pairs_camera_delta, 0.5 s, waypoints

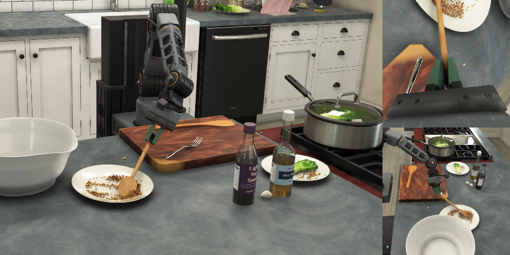R -120 35 1801, -44 89 -15, -89 -45 -7, 12. Camera 1638, 5 -94 -33

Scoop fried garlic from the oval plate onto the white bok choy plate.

position x=+4 y=+4 z=+0 rotation rx=-3.9 ry=+11.6 rz=-16.1 grip=-12
